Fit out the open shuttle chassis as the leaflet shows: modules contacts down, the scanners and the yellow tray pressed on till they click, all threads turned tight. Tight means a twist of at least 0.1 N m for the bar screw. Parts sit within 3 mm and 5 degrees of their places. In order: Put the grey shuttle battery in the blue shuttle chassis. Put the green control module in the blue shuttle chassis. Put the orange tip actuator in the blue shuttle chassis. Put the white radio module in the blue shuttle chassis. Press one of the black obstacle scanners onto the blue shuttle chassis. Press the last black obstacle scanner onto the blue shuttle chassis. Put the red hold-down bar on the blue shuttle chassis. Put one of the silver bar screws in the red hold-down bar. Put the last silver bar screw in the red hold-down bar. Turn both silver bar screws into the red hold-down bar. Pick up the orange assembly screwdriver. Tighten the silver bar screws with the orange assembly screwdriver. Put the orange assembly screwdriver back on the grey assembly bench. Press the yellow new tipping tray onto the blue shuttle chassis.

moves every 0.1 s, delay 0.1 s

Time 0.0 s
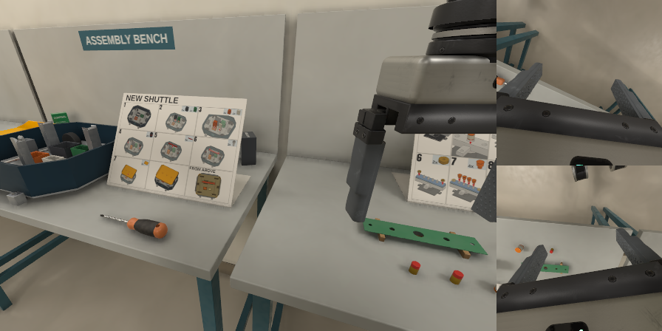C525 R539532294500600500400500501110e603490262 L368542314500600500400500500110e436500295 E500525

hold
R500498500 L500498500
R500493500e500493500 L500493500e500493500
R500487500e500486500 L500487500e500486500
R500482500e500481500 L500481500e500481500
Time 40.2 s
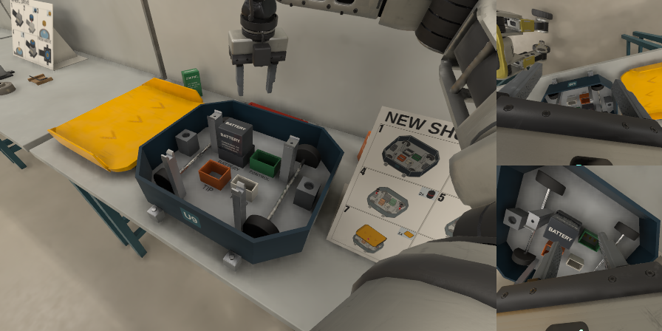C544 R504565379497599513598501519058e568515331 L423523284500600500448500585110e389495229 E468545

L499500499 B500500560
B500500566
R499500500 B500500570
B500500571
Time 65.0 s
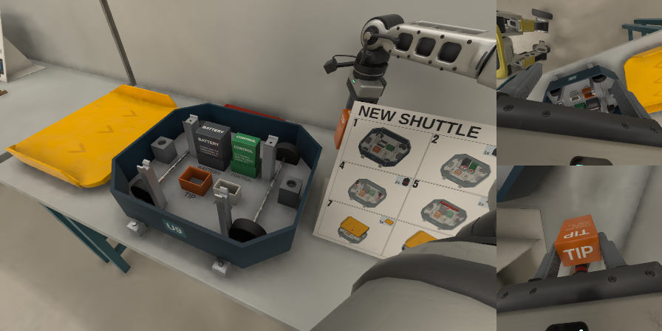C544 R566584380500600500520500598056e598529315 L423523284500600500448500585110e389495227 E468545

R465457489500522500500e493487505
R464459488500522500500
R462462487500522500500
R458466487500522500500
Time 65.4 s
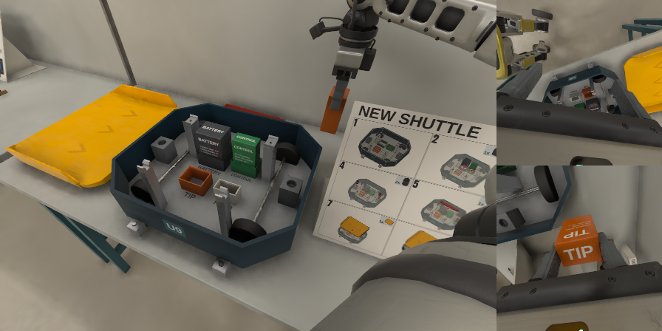C544 R550566375501600500552500586056e594524319 L423523284500600500448500585110e389495227 E468545

R455470486500523500500
R453476485500524500500
R450482484500523500500
R449488483500522500500
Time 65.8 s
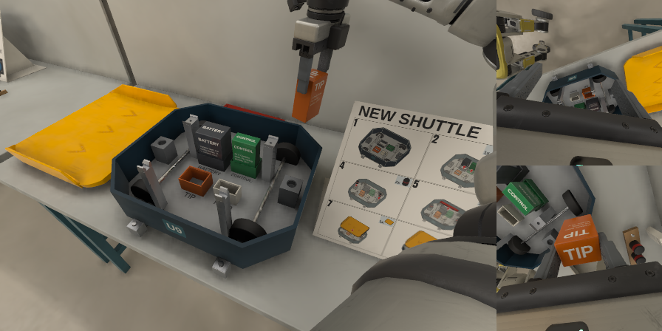C544 R532556369501600500575500566056e587520323 L423523284500600500448500585110e389495227 E468545

R448493483501522500500e472487512
R448497483500522500500e470487511
R448498483500522501500
R448501483500522500500
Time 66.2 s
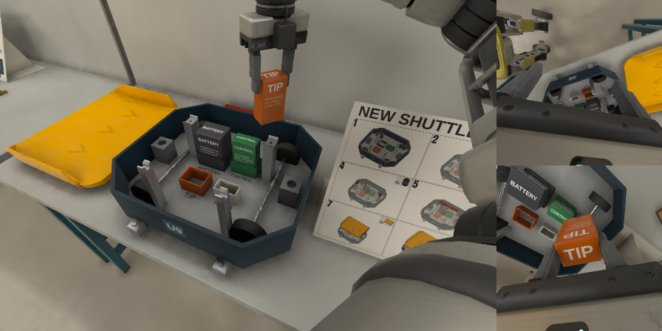C544 R509554362501600500593500537056e574515329 L423523284500600500448500585110e389495227 E468545

R449504483500523500500
R450511483500524500500
R452518484501524500500
R456526486501524500500
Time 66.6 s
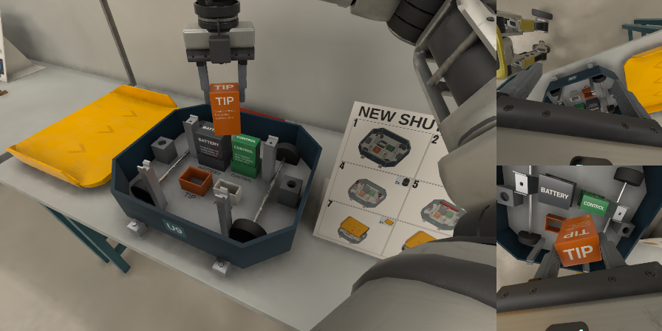C544 R484560354501600500600499498056e552513334 L423523284500600500448500585110e389495227 E468545

R461533487500525501500
R468537489500523501500e472511502
R476539492500519500500e477512501
R485532495500514500500e484513501
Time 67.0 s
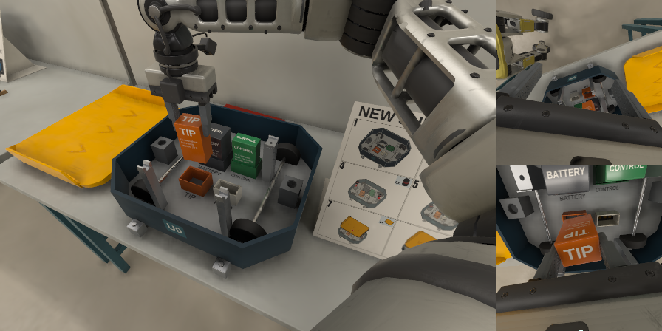C544 R469576349500600500594500465056e540518335 L423523284500600500448500585110e389495227 E468545

R494522498500507500500e493510501
R500511500e500503500
R501504500
R500500500
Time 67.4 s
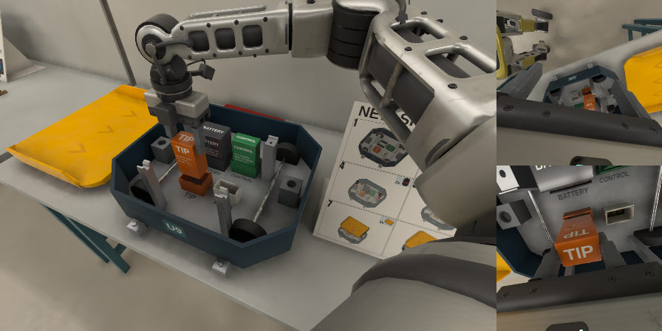C544 R467582348500600500591500459056e538520336 L423523284500600500448500585110e389495227 E468545

hold
hold
R500502499501500500500
R500505498
R500507498
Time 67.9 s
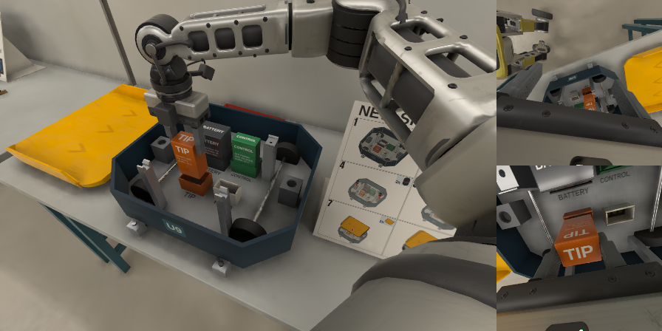C544 R467583348500600500591500459056e538521336 L423522284500600500448500585110e389495227 E468545

R500507499
R500507500
R500505500
R500502500
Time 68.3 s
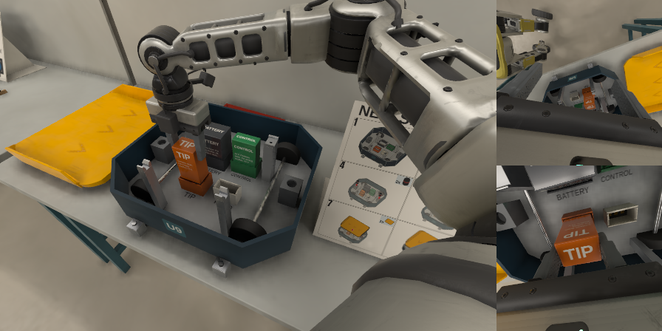C544 R467587348500600500591500459056e537522336 L423522284500600500448500585110e389495227 E468545

R500500500
hold
hold
R500505500
R500511500
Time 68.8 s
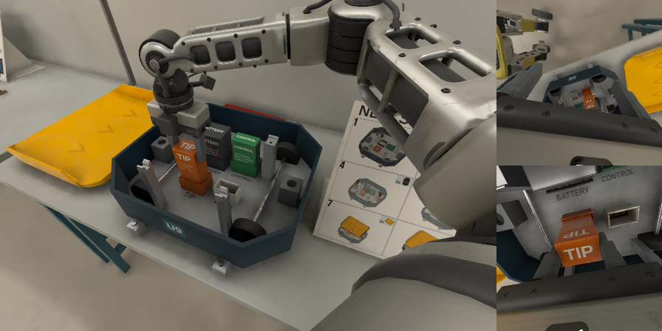C544 R467588348500600500591500459056e537523336 L423522284500600500448500585110e389495227 E468545

R500515500
R500515500
R500512500
R500508500500500500512
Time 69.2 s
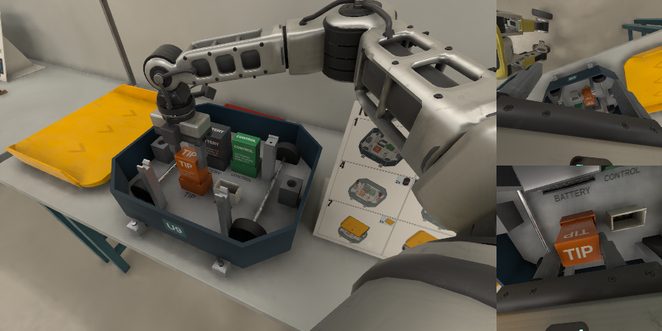C544 R467595348500600500591500459056e537526336 L423522284500600500448500585110e389495227 E468545

R500504500
hold
hold
hold
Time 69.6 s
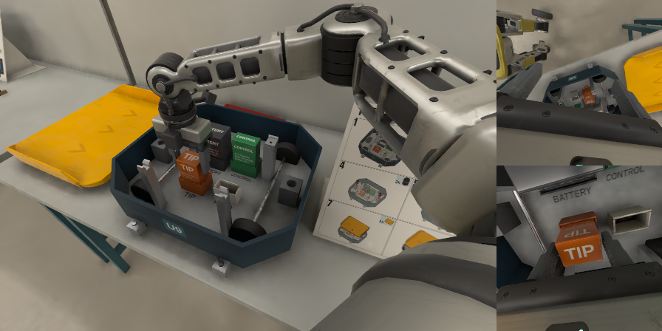C544 R467596348500600500591500459068e537527336 L423522284500600500448500585110e389495227 E468545

hold
R500492499
R501482500
R503473501500499500500
R508469504500495500500
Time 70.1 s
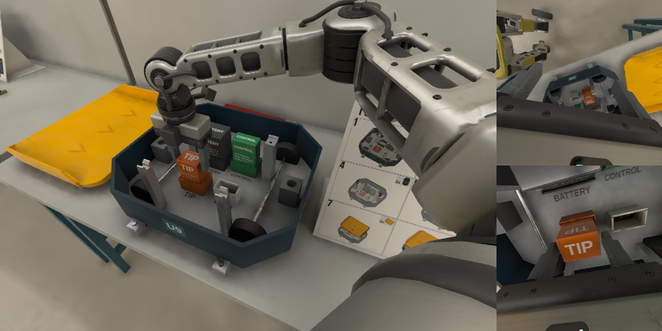C544 R467591348500600500591500459068e538524336 L423522284500600500448500585110e389495227 E468545

R522475511499484501500
R538485519498474501506
R545490523497470500500
R547492523497468500500
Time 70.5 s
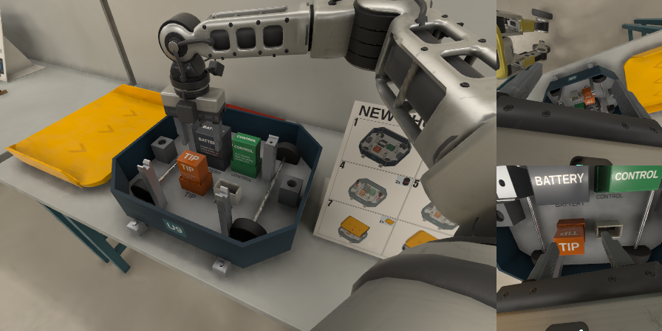C544 R479581354499600499599501486074e551521336 L423522284500600500448500585110e389495227 E468545

R547492522497468500500
R547492522498468499500
R548493522498468499500e527498494
R549494521498467499500e526497493
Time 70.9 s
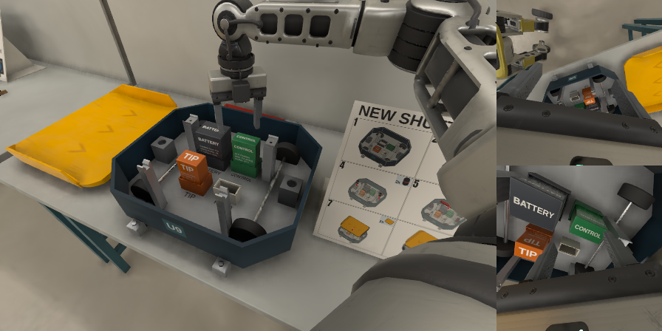C544 R500578364501600495594500535074e566522333 L423522284500600500448500585110e389495227 E468545

R549494520498467498500
R550496519498468498500
R550496518498468498500
R551497518499467498500
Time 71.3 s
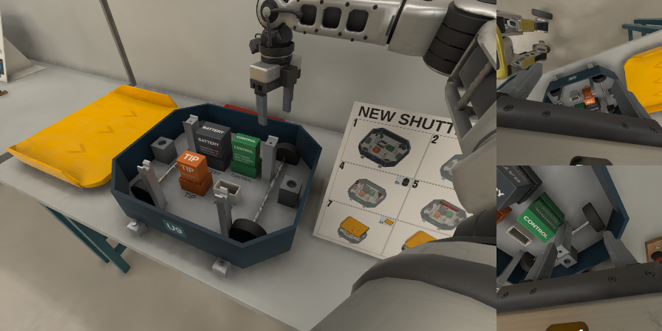C544 R523576372506600494566501575074e576522330 L423523284500600500448500585110e389495227 E468545

R551498517499467498500
R552499515499468497500
R552500514500468497500
R552501513500467497500
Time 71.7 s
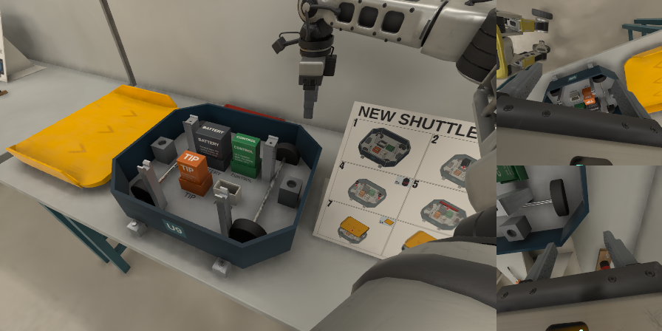C544 R546575379512599497523500597074e586524324 L423523284500600500448500585110e389495227 E468545

R552504512500467498500
R551506511500467498500
R551509509501466497500
R551512508501466497500
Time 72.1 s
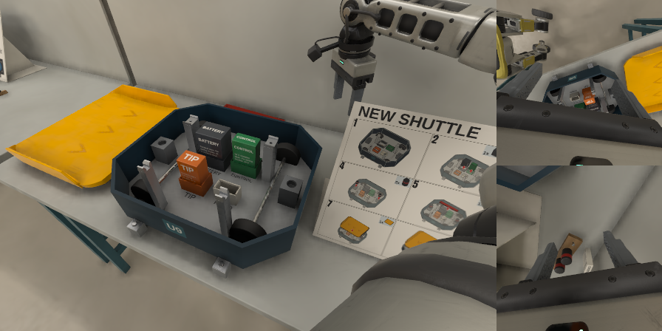C544 R569577384515599505472500596074e596527317 L423523284500600500448500585110e389495227 E468545

R550515506501467497500
R549517504502467498500
R548520501502467498500
R546521500502467498500
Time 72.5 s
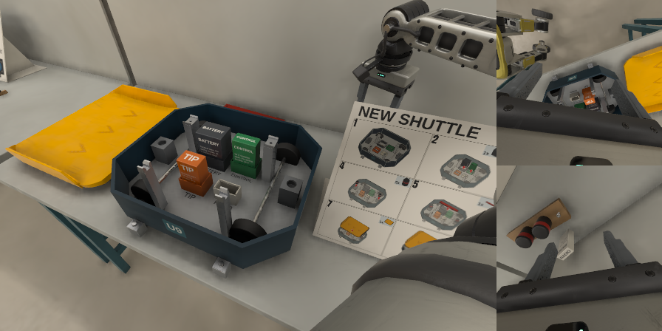C544 R588583386515598514434500575074e603529310 L423523284500600500448500585110e389495227 E468545

R542521499502470499500
R536519499502474499500
R525514499501482499500
R515508499501489500500
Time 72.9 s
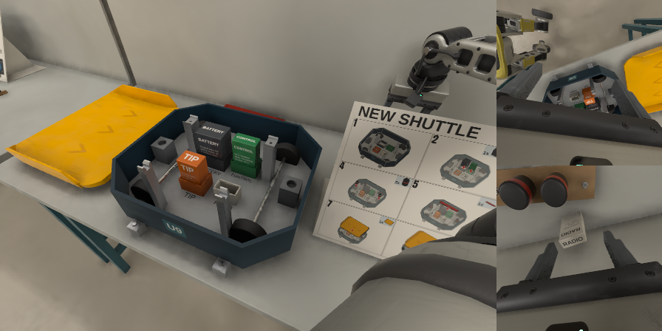C544 R608593386508597522406500535074e609531302 L423523284500600500448500585110e389495227 E468545

R507503500501495500500
hold
hold
hold
hold
